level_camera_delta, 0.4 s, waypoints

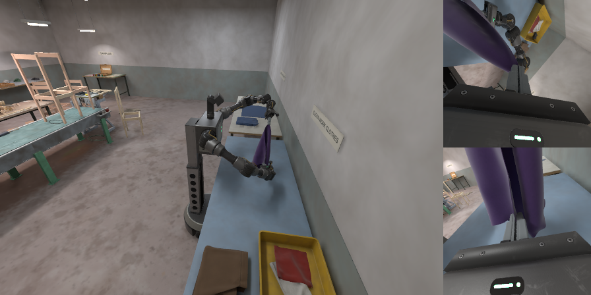R 421 1017 1439, -5 18 98, 100 0 5, 2. L 435 641 1528, -17 59 -79, 17 -77 -62, 1. Base. Camera 1180, 1 50 86, 100 -2 0

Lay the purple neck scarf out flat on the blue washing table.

R506500501500499500498 L500500500500500500499 B500500500
